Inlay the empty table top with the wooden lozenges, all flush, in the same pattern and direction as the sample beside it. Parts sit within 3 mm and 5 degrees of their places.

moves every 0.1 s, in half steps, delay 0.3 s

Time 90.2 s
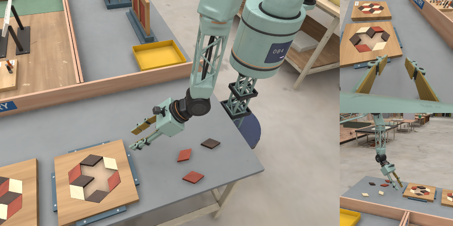C549 R477712398431572499499501600070e543533408

R578510572503496500500
R569518567503496500500
R560528556
R541538541
R521538519503500500500
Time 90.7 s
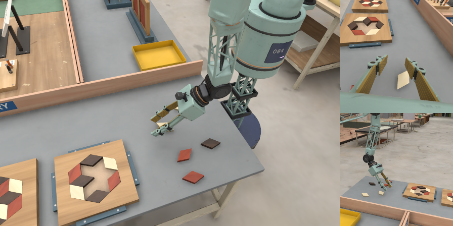C549 R498712417431572495493501600070e545535406

R506534508
R501522501
R501512501
R500504500
hold
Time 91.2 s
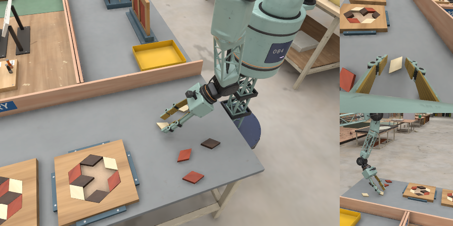C549 R508721425431572494491500600070e545547402

hold
hold
hold
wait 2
R500500500500500500460
R500500500500500500460
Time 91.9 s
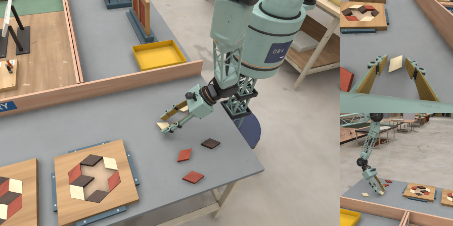C549 R508722426431573495492499600070e545548402

R500500500500500500460
R500500500500500500460
R500500500500500500460
R500500500500500500490
R499490499500500500490
R497470497500500500490
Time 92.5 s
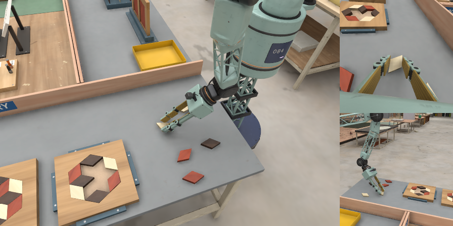C549 R508722426431573495492499600046e545548402

R483450487499502499500
R459442468499504499500
R434446450501506499500
R420456439501508499500
R414464434500508500500
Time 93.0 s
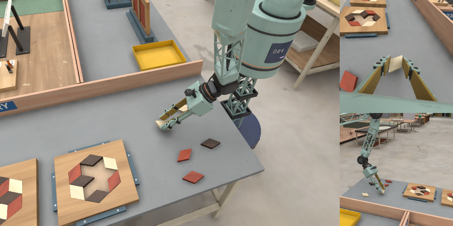C549 R505715424431572494492500600046e545542403

R411472431499508501500
R411476431499508501500
R411480431499508501500
R411486431497508503500
R411490431497506503500
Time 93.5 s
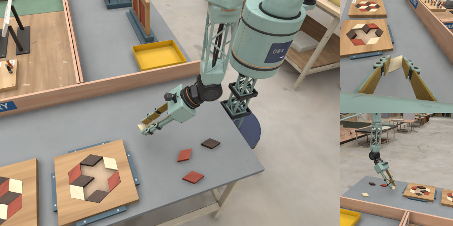C549 R484705407432573501500499600046e545526410

R408494431497506503500
R408498431496508502500
R410500433496508502500
R408500431497506503500
R411500434499504504500
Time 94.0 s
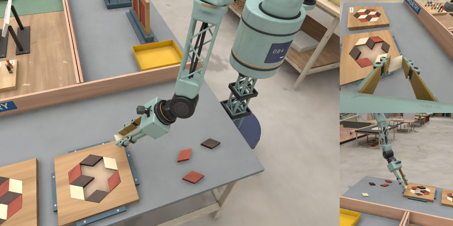C549 R460702389432573507509499600046e542527412

R417500437499504504500
R426500445496502504500
R436500454496502504500
R451502468
R468502479
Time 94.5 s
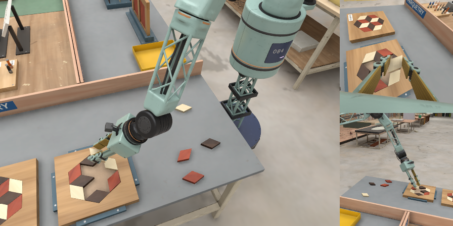C549 R440702373434574512516499599046e537540411

R483502489
hold
hold
hold
R500500500
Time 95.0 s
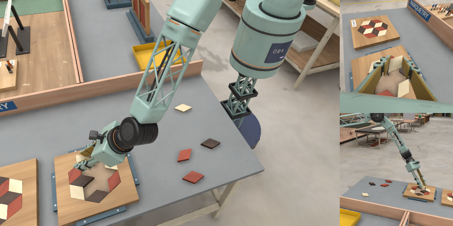C549 R428702364433573512517500598046e534548410

hold
hold
hold
hold
hold
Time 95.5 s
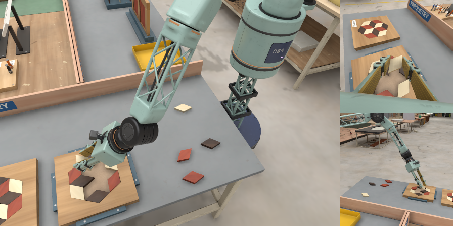C549 R428702364432573511517501599046e534549410

R503518500496500496500
R503536500493498490500
R500548500490496488500
R500546500488496486500
R501534501490498490500
R499524501
R499514501
R499510501500500497500
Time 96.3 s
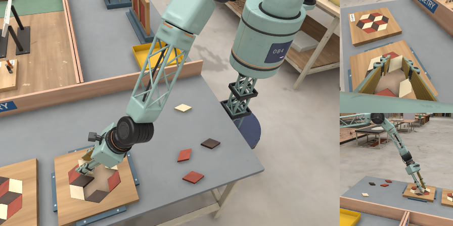C549 R428711364438578506516505599046e531552412

R496508504
R493506507500500500500
R496508504502500504500
R500508500505500507500
R503508497509500511500
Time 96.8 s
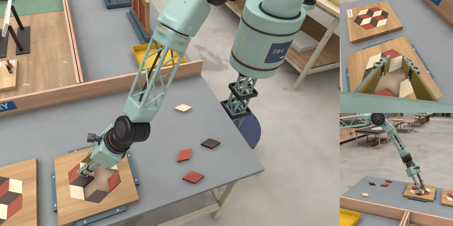C549 R428715365440580504516507598046e529554414

R503510497512500514500
R500506497509500514500
R500504497506500511500
hold
hold
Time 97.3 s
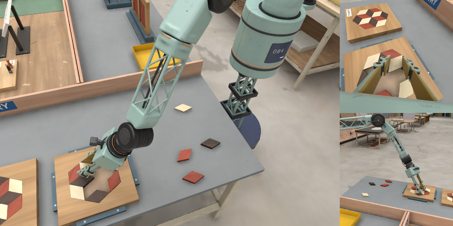C549 R428717365437577507516503599046e531559411

hold
hold
hold
R499502501
hold
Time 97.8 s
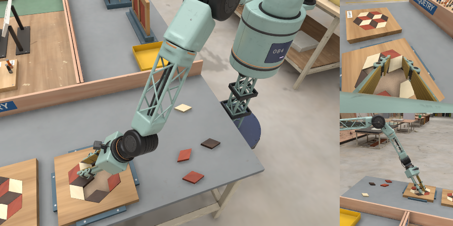C549 R428718364432573510516501599046e532562409

hold
hold
R499500501500500500510
R499500501500500500505
hold
hold
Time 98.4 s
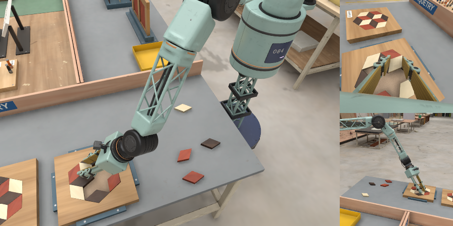C549 R428718364432573510516501599046e532562409

hold
hold
R504492501
R510474501500498500500
R533462506500496500519
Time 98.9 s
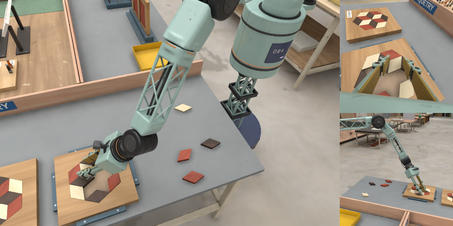C549 R428718365432573510516501599051e532562409

R566466514500494500500
R594480522501492499500
R607494526501492499500
R610502526503490500500
R611504527504490498500
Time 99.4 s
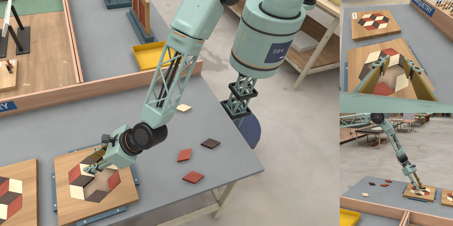C549 R437711367431572507512501599055e535552409

R611502524504488498500
R611504527503488497500
R611506527501488499500
R610504526503488497500
R611504527504488498500
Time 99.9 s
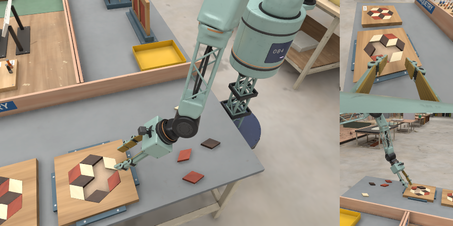C549 R466711373430572499500501600070e546539404

R610504526504488498500
R611504524501488499500
R610504526501488499500
R610506526503488500500
R610508526503490500500
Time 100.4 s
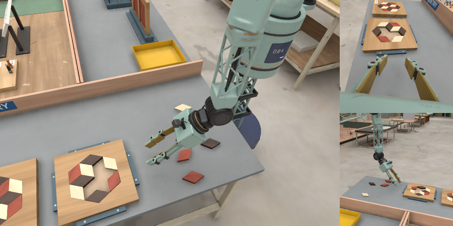C549 R492711379431572491488501599070e558533398

R601516523503490500500
R586528519501492499500
R560538512501496499500
R534540507
R511534502
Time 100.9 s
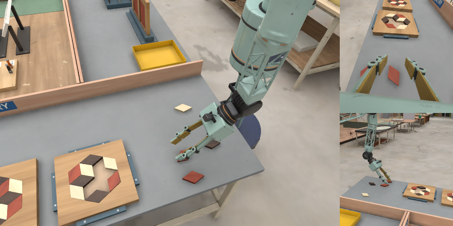C549 R523714386432572483476500597070e573535389

R501524501501500499500
R500512500
hold
R500502500
hold
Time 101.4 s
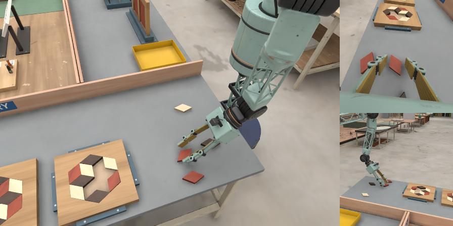C549 R529722387433572483475500597070e579544383

hold
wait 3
R501500501500500500460
R501500501500500500460
R500500500500500500460
R499500499500500500460
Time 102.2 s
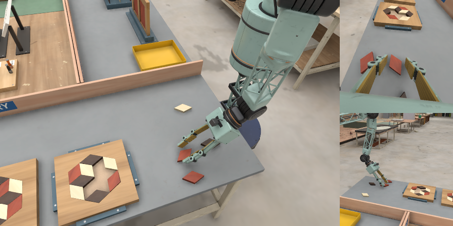C549 R529722387433572483475500597070e578545384

R500500500500500500460
R500500500500500500490
R500490500500500500490
R497472500500500500490
R481456496500496500500
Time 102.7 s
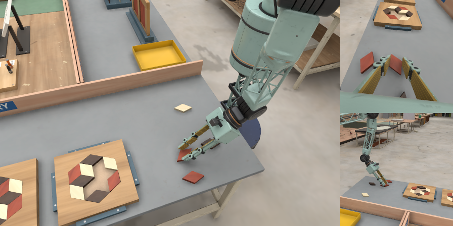C549 R530722387433572483475500597046e578545384

R452448491500492500500
R423452486500488500500
R407460482499484499500
R400468481499480499500
R396476480497478500500
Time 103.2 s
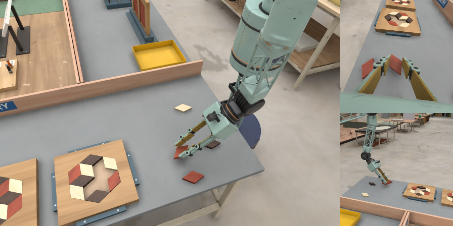C549 R523713386433572481471499596046e575537387

R397478481497476500500
R396480480497474500500
R396484480497474500500
R396486480497474500500
R395490481497474500500
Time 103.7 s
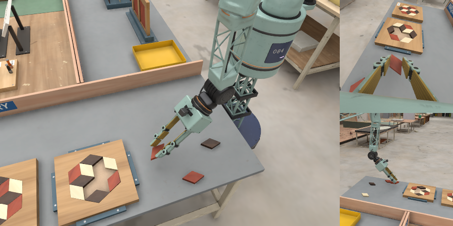C549 R497706381438572470455499589046e551527405

R395492481497474500500
R393496480497476500500
R393498480497476500500
R400498481497478500500
R407500482497482497500
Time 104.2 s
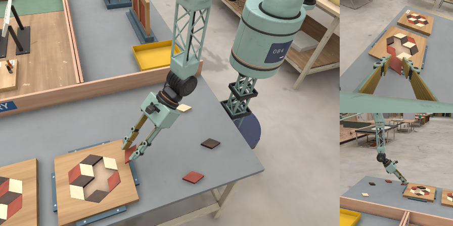C549 R469703376446572457437499578046e531525423

R419500485497486500500
R433502490499490501500
R450500492499492501500
R466500493
R480500495499498501500
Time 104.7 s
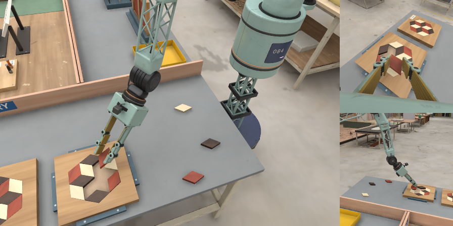C549 R445703371454573449425500566046e516529437

hold
hold
hold
hold
hold
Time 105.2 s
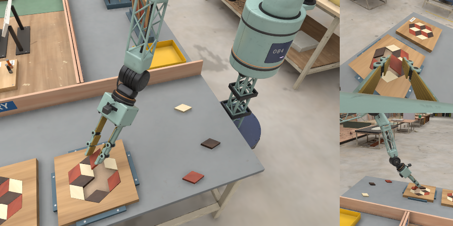C549 R439702370456572447423500564046e513532441

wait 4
R500518494507498498500
R500536492511496497500
R500546492515496498500
R498542496515498498500
R500532497513502498500
R500524500
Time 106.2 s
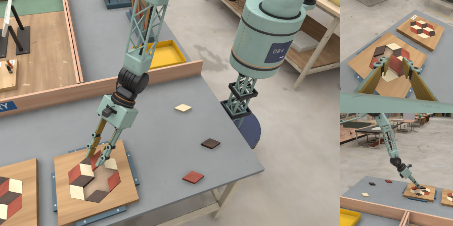C549 R439706369457575449422498563046e513534439

R500512500
R500508500
R497508500
R497508500
R497508500496498502500
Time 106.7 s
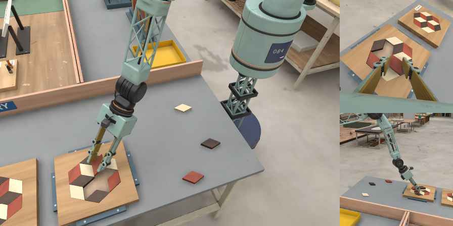C549 R439714368458579455422494562046e513540436

R499510501493498502500
R499508504487500502500
R500506506485500502500
R500508506485500502500
R500506506487500502500
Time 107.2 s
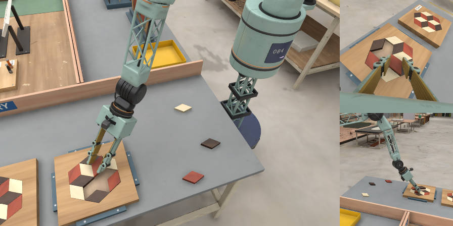C549 R438716368458578454422495562046e512542436

hold
hold
hold
R500500500500500500510
R500500500500500500505
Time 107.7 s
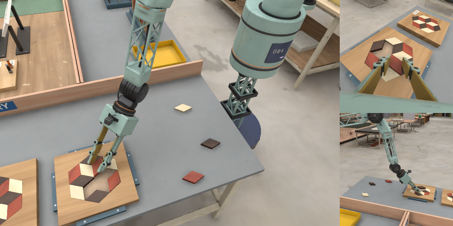C549 R438718370457572446422500563046e509546439

hold
hold
R503492500
R509474503
R533464509500500500519
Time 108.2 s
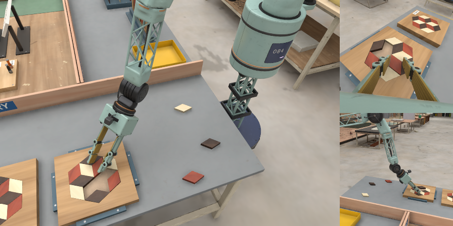C549 R438718370457572446422500563051e509546439

R566468517500502500500
R592482525501504499500
R603492527501506499500
R607500529501506499500
R610504528501506499500
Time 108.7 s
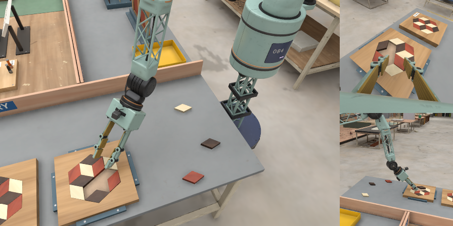C549 R445712372456572446422500563059e512539439

R610504528503508500500
R610504528501508499500
R610504528501508499500
R609506530501508499500
R610504528501508499500
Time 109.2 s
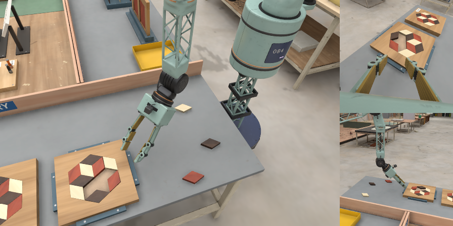C549 R476711380453572450427500568070e521532430

R609506530501508499500
R609506530503508500500
R610504528503508500500
R611504527501508499500
R610504528500508500500
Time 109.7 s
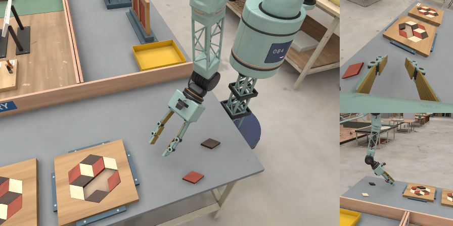C549 R504711388450573453432501573070e533533417

R610506528501508501500
R612506530503508500500
R612506530501508499500
R609508530500508500500
R600516527501506501500
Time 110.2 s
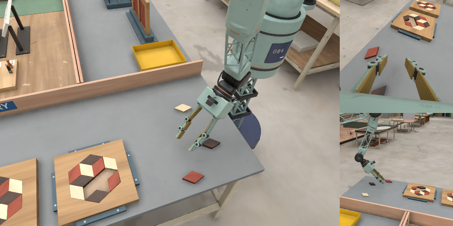C549 R533712396447573457437500578070e552539399

R586528522501504501500
R560538518501504501500
R533540509
R514532502
R504522501
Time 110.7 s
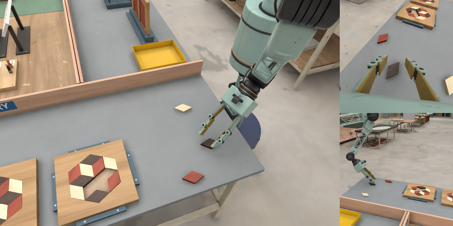C549 R556715403445573459441500581070e580551381

R501512499501500499500
R500506500
hold
hold
hold
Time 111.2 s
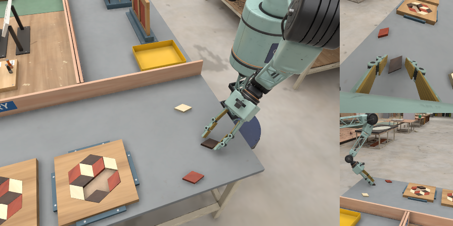C549 R560722404444573461442500581070e587561377

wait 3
R500500500500500500460
R500500500500500500460
R500500500500500500460
R500500500500500500460
R500500500500500500460
R500500500500500500460
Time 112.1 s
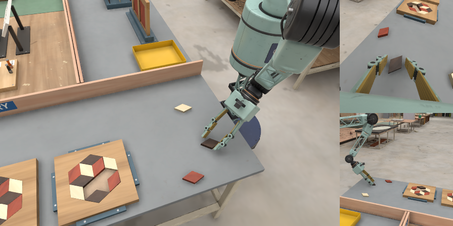C549 R560722404445573461442500581069e587560377

R500500500500500500490
R500500500500500500490
R500490500500500500490
R497470500
R480454492
R450448481500498500500
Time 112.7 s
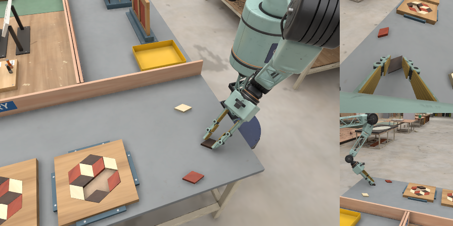C549 R560722404445573461442500581046e587560377

R421454470500496500500
R405464467500494497500
R400472464500492497500
R398474463499492499500
R398474463497492500500
